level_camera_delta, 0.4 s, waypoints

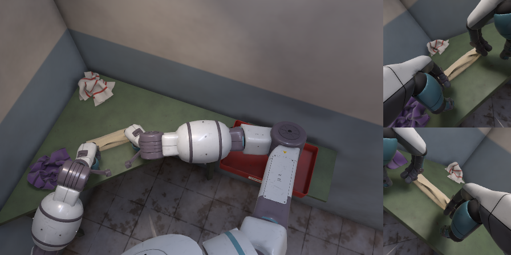R -215 1217 494, 0 100 1, -56 -1 83, 29, tips 21 33 153, 30 83 155, 6 83 155. L -375 1216 423, 0 100 1, 21 1 -98, 30, tips 21 -33 154, 30 -83 154, 6 -83 155. Base. Camera 1286, 0 90 43, 100 0 0

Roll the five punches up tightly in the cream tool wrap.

R473490533485483495501t500500500i500500500m500500500 L491489541486518492501t500500500i500500500m500500500 B500500500
